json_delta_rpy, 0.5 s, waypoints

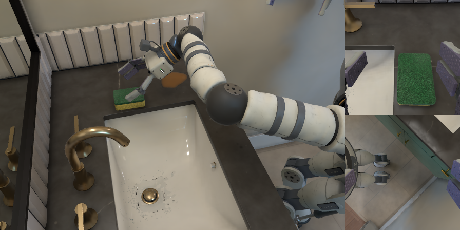R 283 -13 1097, -4 43 -90, 100 -1 -5, 120. L 638 276 894, 59 57 -57, 70 -72 0, 97. Camera 194 767 1475, 34 -58 -74, -86 -51 0

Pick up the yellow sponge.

{"left": {"position": {"x": -3.9, "y": -36.1, "z": 1.4}, "rotation": {"roll": -0.4, "pitch": 0.7, "yaw": -0.7}, "grip": 0.84}}
